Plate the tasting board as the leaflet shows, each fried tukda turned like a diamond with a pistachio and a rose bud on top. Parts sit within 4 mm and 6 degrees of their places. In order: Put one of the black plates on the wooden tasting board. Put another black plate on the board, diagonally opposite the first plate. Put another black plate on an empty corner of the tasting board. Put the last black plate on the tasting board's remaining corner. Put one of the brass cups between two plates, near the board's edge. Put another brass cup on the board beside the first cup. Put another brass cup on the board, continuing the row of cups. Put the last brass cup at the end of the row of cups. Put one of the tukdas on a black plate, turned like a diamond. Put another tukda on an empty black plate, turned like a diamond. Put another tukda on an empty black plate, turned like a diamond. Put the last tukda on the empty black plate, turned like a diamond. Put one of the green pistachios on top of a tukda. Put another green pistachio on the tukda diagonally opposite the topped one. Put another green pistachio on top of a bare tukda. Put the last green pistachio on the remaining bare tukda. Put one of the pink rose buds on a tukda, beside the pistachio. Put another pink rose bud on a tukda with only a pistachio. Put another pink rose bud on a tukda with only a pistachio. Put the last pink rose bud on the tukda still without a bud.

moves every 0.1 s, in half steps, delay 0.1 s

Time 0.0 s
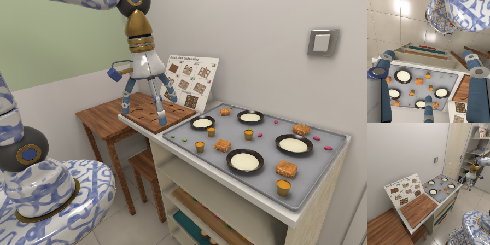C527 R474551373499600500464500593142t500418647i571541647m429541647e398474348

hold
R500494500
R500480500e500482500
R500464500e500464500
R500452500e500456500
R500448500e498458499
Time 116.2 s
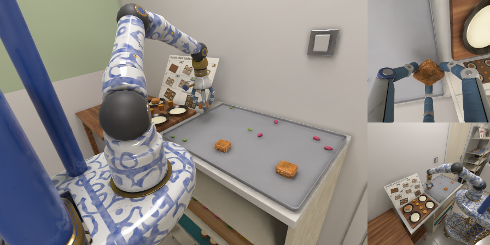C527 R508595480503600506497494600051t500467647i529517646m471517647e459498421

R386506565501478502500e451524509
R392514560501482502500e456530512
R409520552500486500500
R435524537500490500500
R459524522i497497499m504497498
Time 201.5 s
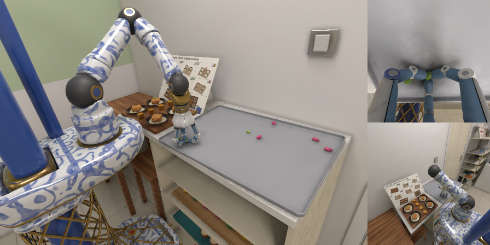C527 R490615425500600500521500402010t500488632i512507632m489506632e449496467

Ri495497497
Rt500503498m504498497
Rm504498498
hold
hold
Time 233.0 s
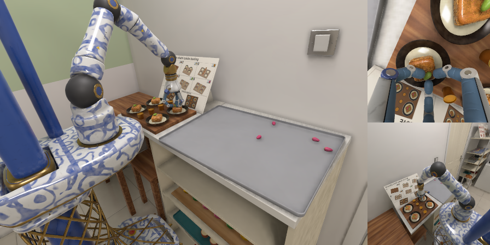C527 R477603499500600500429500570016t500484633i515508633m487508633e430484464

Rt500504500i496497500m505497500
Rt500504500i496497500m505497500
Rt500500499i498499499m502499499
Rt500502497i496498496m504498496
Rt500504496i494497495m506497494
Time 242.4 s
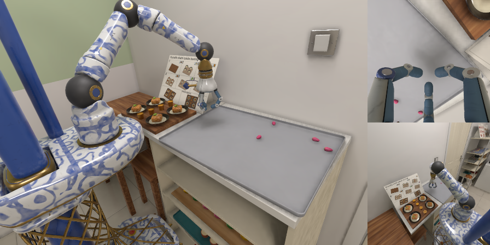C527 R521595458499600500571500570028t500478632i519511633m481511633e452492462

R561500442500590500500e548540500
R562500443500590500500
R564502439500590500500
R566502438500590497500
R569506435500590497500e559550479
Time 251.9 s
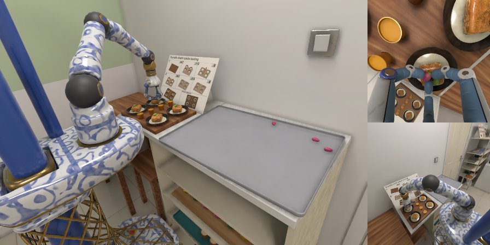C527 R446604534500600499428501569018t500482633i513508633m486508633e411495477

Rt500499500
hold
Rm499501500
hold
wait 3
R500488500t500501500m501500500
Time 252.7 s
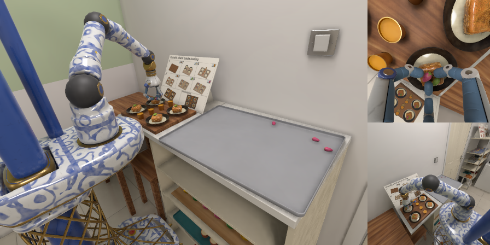C527 R446604534500600499428501569024t500480633i517510633m483510633e411495477

R504474499
R517462492
R536456484500498500500
R567458472502496499500
R594466461502496499500e540482483
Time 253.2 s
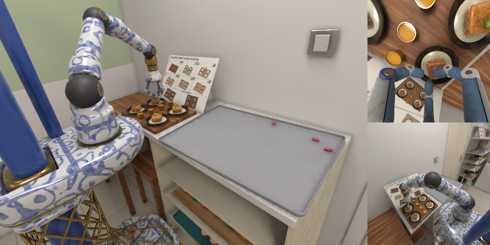C527 R454594531500600500427500568022t500481633i517510633m484510633e415490473

R608480456500494497500
R609488454500494497500
R602494458502494496500
R587498465502494496500
R565500472
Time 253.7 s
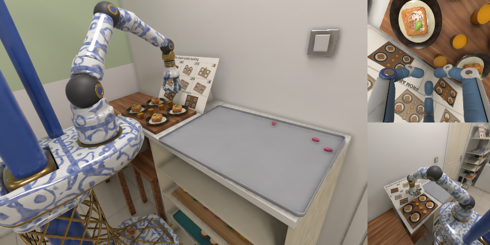C527 R481591520502600501423501564022t500481633i517510633m484510633e428488469

R544500481
R523500490500498500500
hold
hold
hold
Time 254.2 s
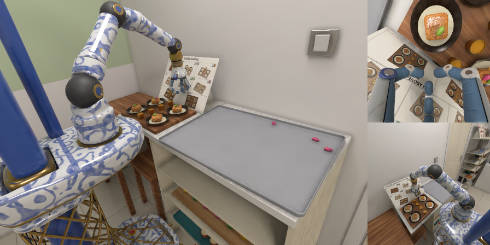C527 R487591517502600501422501563022t500481633i517510633m484510633e432489469

B500498500
B500490500
B500479500
B501468500
B501459500
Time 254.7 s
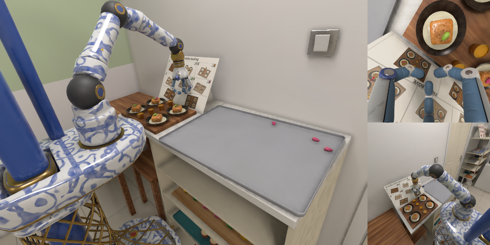C527 R492591511503600501423501563022t500481633i517510633m484510633e437489463

B501450500
B500445500
B500441500
B501439500
B501441500
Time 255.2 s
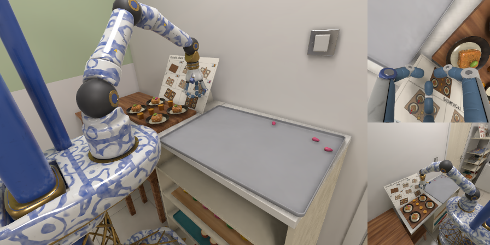C527 R511591489503600501423501563022t500481633i517510633m484510633e457489441

B501445500
B501450500
B501457500
B500468500
B500478501
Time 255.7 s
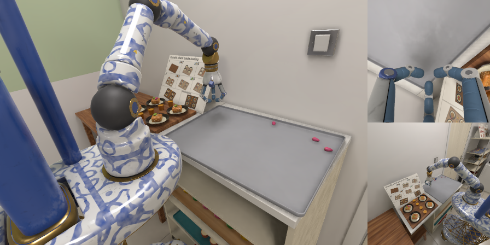C527 R528591471502600502423501563022t500481633i517510633m484510633e473489423

B500489500
hold
hold
hold
hold
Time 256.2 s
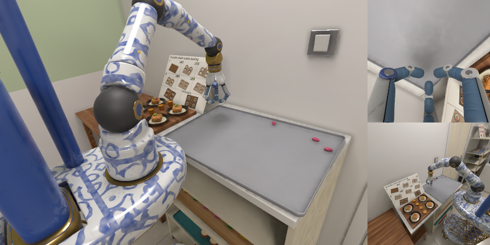C527 R530591469502600501423501563022t500481633i517510633m484510633e475489421

hold
hold
R517500492
R536500484
R561500474502498499500
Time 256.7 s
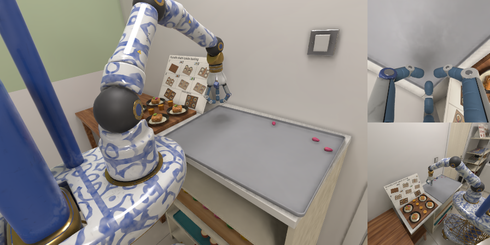C527 R533591468502600501423501563022t500481633i517510633m484510633e477489421

R580500465502496499500
R599500458502494496500
R611504453502492496500
R614510451502492496500e568532489
R614518451503492495500e567538488
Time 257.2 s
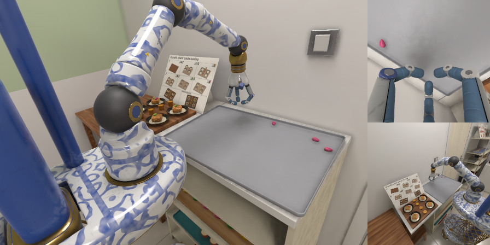C527 R559593457504600503419502559022t500481633i517510633m484510633e493495417

R612530452502492493500
R606540454502492493500
R591550461502492496500
R573556470
R545554482502498496500
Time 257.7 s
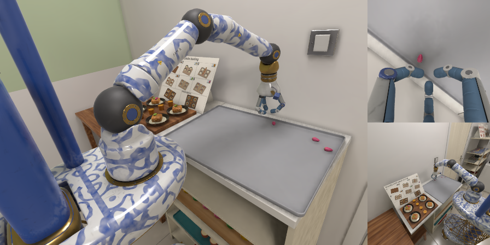C527 R585604446506600504415503553022t500481633i517510633m484510633e512510413

R519542492
R504522499
R502508499
hold
hold
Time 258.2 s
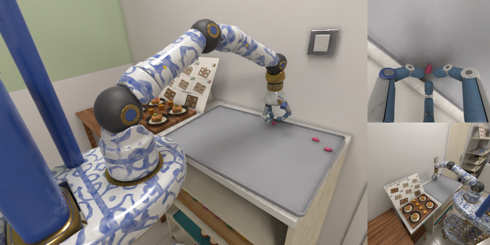C527 R588610445508600505415504553022t500481633i517510633m484510633e514513412

R501506502501504502500
R504514502501508502500
R503518500503508500500
R500516500502504499500
R500512500
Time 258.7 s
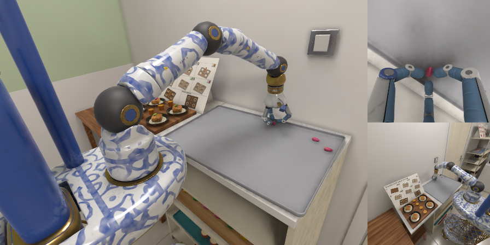C527 R588613445508600506418503557022t500481633i517510633m484510633e515515413

R498510501
R500506500
hold
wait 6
Rt500505500i495497500m504497500
hold
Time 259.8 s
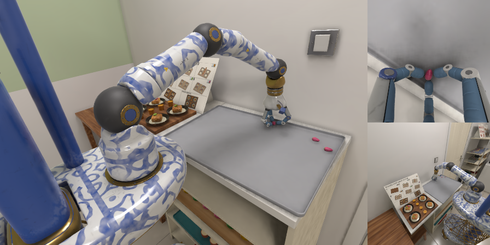C527 R588615445508600506418503557022t500481633i517510633m484510633e516516413

Rt500505500m504497500
Rt500504500i495497499m504497500
Rt500499500i499499499m502499500
Rt500500499i498499498m501499499
R502500499
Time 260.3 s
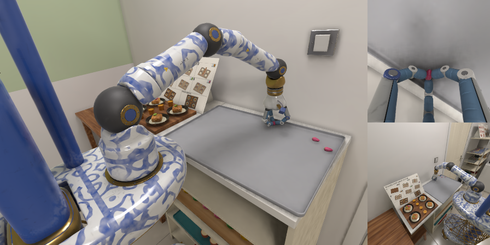C527 R588614445508599506418503557012t500486633i512507633m488507633e515516413

hold
Ri499499499m501500499
hold
hold
hold
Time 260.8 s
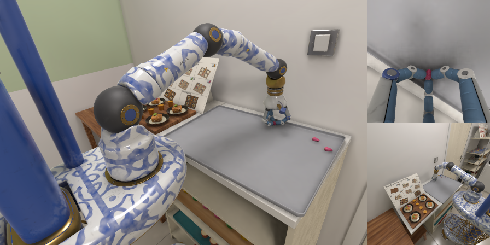C527 R588615445508600506418503557012t500485633i512507633m488507632e516516413

R499500498
R493500495
R487500490
R482500484
R481500479e487478503
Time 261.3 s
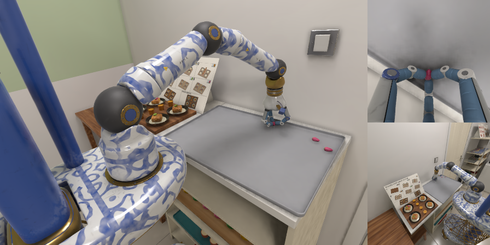C527 R586615443508599506418503556012t500485633i512507632m488507632e514513412

R482500481
R483500485
R488500491
hold
hold
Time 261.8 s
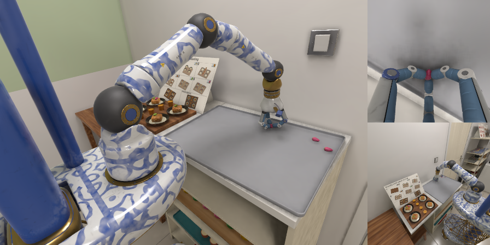C527 R583615440508599506418504557012t500485632i512507632m488507632e512509412

hold
Ri500499500m500499500
R500498500t500501500i499500500m501500500
Rt500499500i501501500m499501500
Rt500498500i502501500m498501500
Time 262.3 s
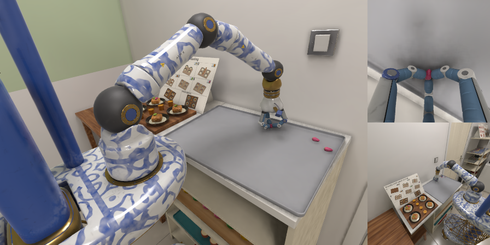C527 R583614440508599506418503557013t500485633i512507633m488507632e512509412

Rt500497500i503501500m497501500
Rt500496500i504502500m496502500
Rt500494500i505503500m495503500
hold
Ri503502500
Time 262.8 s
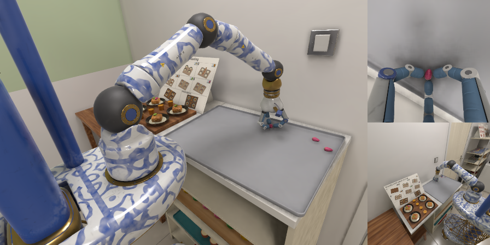C527 R583614440508599506418503557025t500479633i517510633m483510632e512509412

hold
R500498500
R500490500500504500500
R500484500501508502500
R500486500501520502500
R502492499502536503500
